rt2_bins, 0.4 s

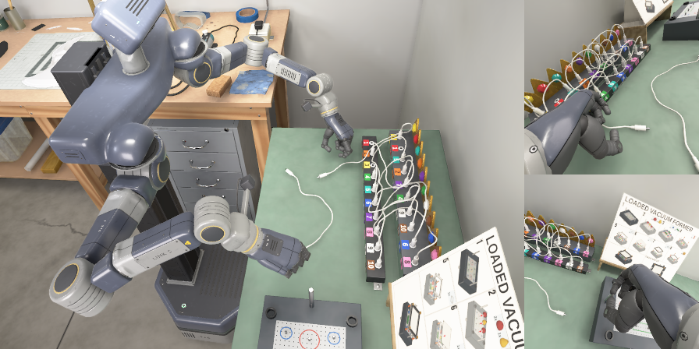R 442 -351 259, 5 26 -97, 98 -17 0, 0, tips 18 36 106, 18 57 108, 6 44 75, -10 40 66, -22 39 60. L 528 149 69, -15 -29 -95, -84 53 -3, 17, tips 17 -24 107, 17 -70 108, 6 -43 74, -10 -40 66, -21 -39 60. Base. Camera 536 -780 1032, -19 64 -74, 98 16 -11

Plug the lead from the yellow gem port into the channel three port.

0 128 128 128 128 128 128 255 128 128 128 128 128 128 128 128 128 128 128 128 128 128 128 107 101 90 104 150 121 208 128 128 128 128 128 128 128 128 128 128 128 128 128 128 128 128 128 128
